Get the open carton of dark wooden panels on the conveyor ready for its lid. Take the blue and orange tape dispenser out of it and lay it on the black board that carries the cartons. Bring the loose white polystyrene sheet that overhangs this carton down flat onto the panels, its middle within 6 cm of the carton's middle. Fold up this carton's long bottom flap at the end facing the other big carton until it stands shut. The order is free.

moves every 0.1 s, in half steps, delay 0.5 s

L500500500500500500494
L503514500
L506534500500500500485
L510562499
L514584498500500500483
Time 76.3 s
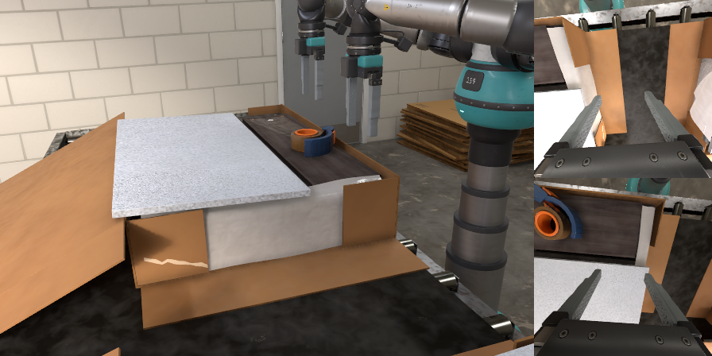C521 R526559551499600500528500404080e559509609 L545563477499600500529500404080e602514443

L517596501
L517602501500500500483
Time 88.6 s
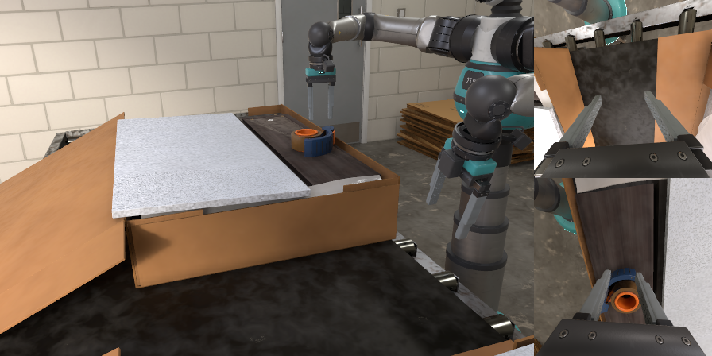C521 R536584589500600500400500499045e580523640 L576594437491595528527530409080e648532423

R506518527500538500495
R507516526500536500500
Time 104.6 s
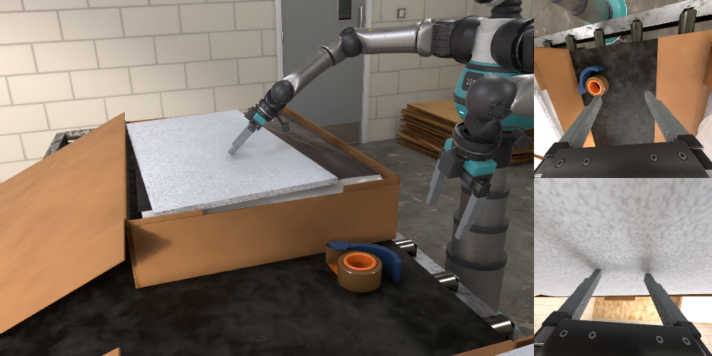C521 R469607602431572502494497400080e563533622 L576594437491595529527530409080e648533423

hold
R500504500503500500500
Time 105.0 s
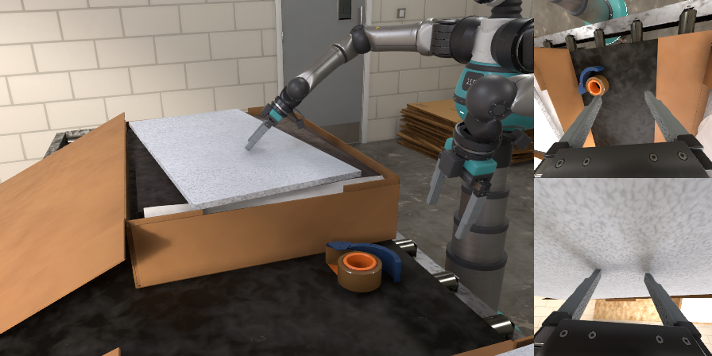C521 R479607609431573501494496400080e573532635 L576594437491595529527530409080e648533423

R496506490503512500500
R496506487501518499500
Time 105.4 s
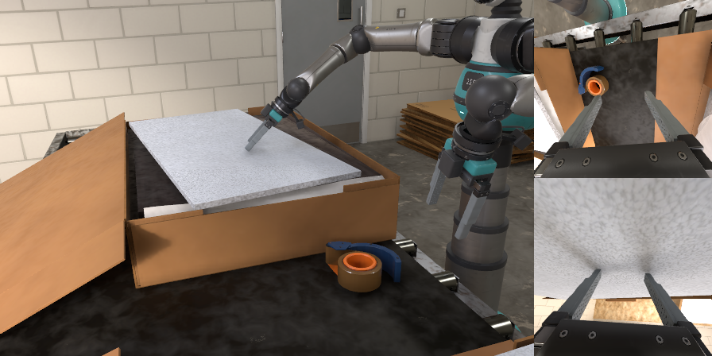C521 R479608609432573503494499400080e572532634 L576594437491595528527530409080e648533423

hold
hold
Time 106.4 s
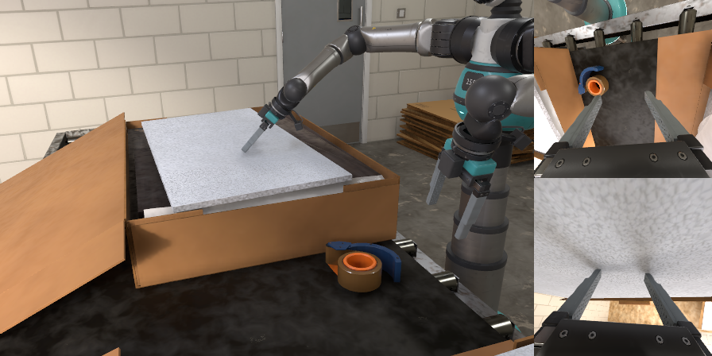C521 R478606606436575514479500402080e568532629 L576594437491595528527530409080e648533423

R580430490497490467500
R564446490498492474500
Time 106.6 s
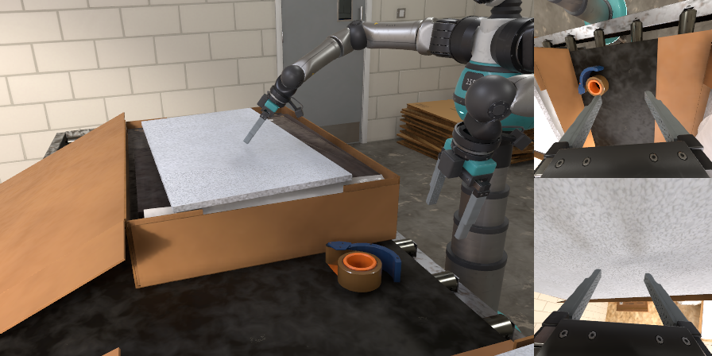C521 R481598606442581511482501402080e570528631 L576594437491595528527530409080e648533423

R546462494498496480500
R523480498499498487500
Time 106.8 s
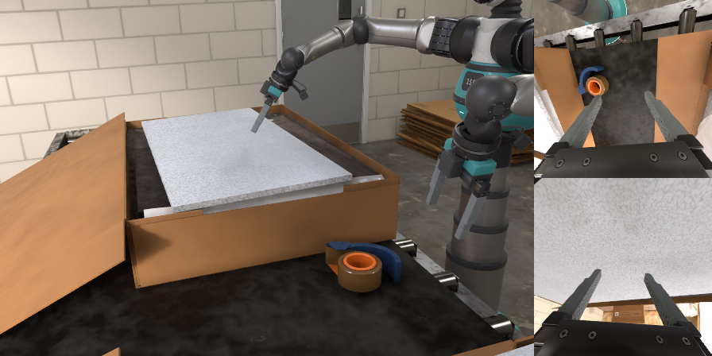C521 R488590605453588508486501401080e572524634 L576594437491595529527530409080e648533423

R507492499
hold
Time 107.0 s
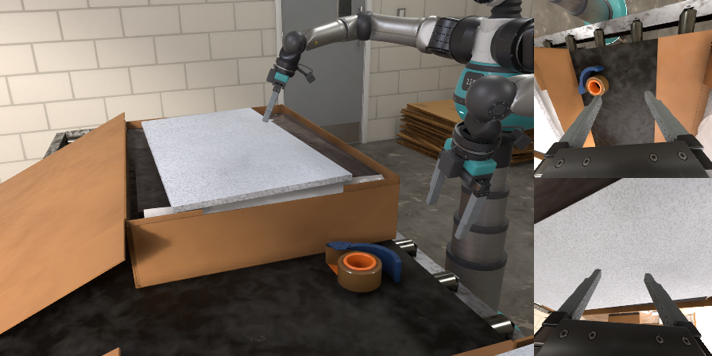C521 R497582603463593504490501400080e575522636 L576594437491595528527530409080e648533423

hold
hold
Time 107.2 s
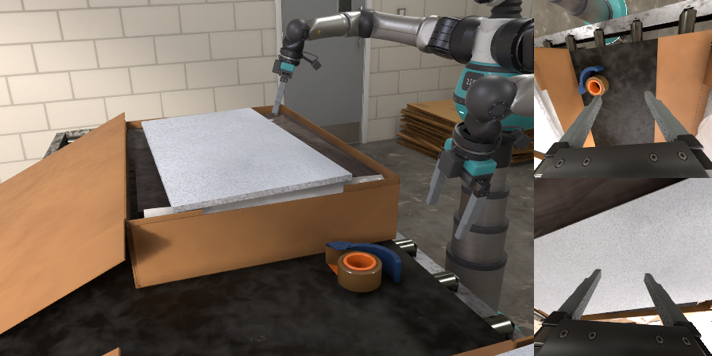C521 R504577602471596502493501400080e577520637 L576594437491595529527530409080e648533423

hold
hold
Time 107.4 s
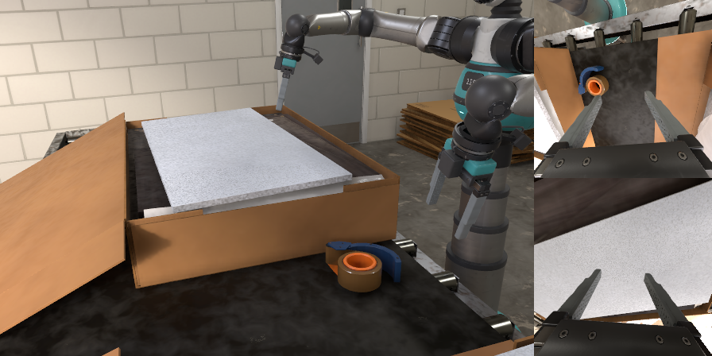C521 R505575602475597502494501400080e577519637 L576594437491595528527530409080e648533423

hold
hold
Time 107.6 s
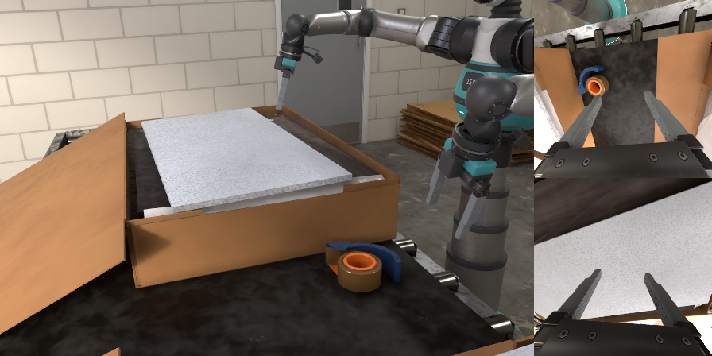C521 R506575602475597502494501400080e577519637 L576594437491595528527530409080e648533423

hold
hold
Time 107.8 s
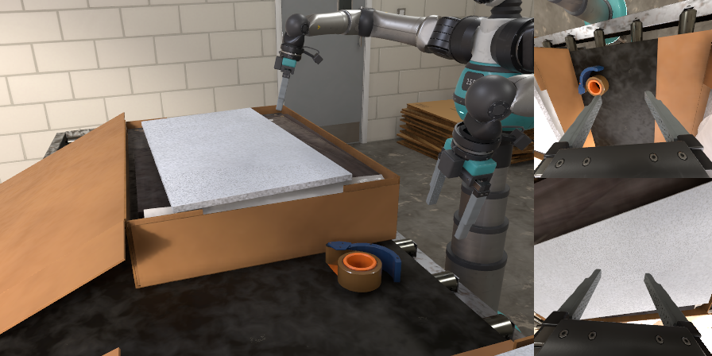C521 R506575602475597502494501400080e577519637 L576594437491595528527530409080e648533423

hold
hold
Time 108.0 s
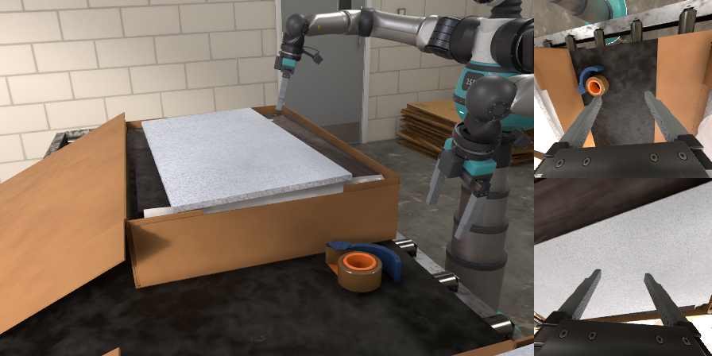C521 R506575602475597502494501400080e577519637 L576594437491595528527530409080e648533423

hold
hold
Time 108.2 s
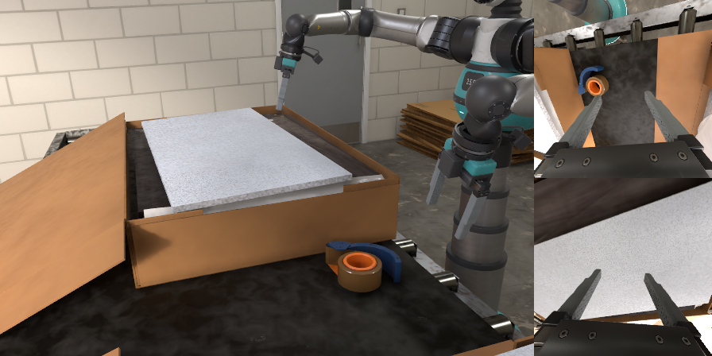C521 R506575602475597502494501400080e577519637 L576594437491595528527530409080e648533423

done
